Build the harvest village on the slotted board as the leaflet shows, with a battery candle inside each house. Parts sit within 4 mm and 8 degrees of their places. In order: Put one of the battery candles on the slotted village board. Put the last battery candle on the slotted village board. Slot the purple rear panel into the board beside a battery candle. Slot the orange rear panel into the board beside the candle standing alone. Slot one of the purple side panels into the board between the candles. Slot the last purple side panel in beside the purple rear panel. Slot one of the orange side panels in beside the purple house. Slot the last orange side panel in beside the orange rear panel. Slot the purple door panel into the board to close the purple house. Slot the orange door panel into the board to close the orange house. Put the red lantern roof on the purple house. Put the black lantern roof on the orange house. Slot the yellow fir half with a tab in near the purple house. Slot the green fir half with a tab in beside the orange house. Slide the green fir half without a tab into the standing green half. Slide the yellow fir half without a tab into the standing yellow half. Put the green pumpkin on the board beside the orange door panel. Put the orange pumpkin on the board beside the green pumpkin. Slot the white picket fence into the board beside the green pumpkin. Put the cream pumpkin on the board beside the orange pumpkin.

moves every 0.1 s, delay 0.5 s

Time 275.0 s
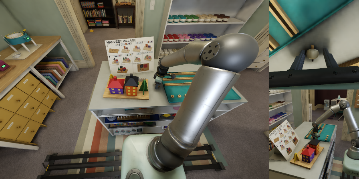C552 R548646374499600500457500410049e558533302 E498551

R496494502493500485500
R495493502493500484500
R495494503493500484500
R496493503493500484500
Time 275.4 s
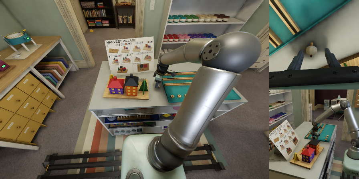C552 R547641374502600499457500410057e556531301 E498551

R495492502493500484500
R495494502493500485500
R497501502495500490500
R498507501497500494500
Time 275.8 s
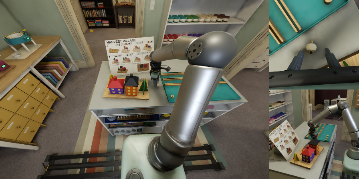C552 R545638375524596489457500410057e549533306 E498551

R499506500
hold
hold
hold
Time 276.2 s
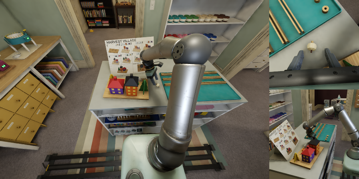C552 R543635376545587479457500410057e542537314 E498551

hold
hold
R503501503499507499490e505507508
R506503505499513499500
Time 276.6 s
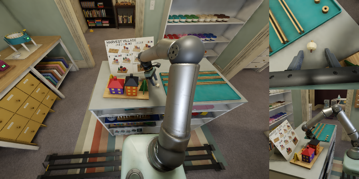C552 R543637376548585477457500410057e540539317 E498551

R510512502499511499500
R511518496
R511519494500501500500
R508516495
R504509497
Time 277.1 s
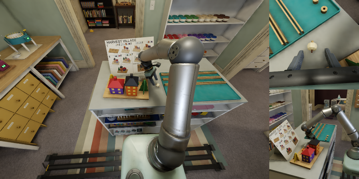C552 R544637377547584473451500413057e541541319 E498551

hold
hold
R500500500
hold
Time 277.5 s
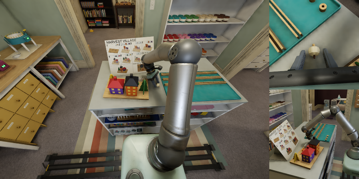C552 R548645376545584470445500417047e543544322 E498551

hold
R500500500500500500460
R500500500500500500460
R500500500500500500466
hold
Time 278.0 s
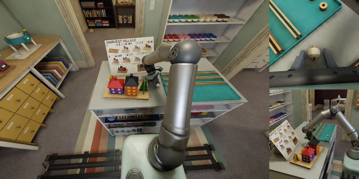C552 R549646375545584470445500417047e544544322 E498551

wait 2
R499484500
R497467501
R489462501
R482467503500500501500e496492491
R481479504501497507500
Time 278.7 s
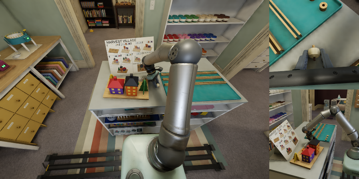C552 R549646375545584470445500417032e544544322 E498551

R484490504502493513500
R481495504503492515500
R476495504503492516500
R471494505503491517500
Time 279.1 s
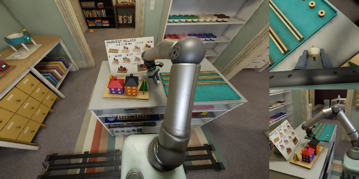C552 R547635376545584470445500417032e542540318 E498551

R468494506503492517500
R467494506503492516500
R467494505503492516500e508499496
R467494505504492516500e509500498
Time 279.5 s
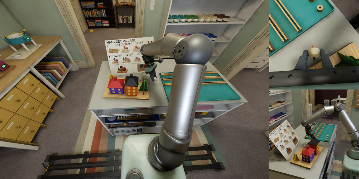C552 R538629377533591476452494412032e543537313 E498551

R468494506503492516500
R467493505503491517500
R467493505503491517500
R467493505503492516500
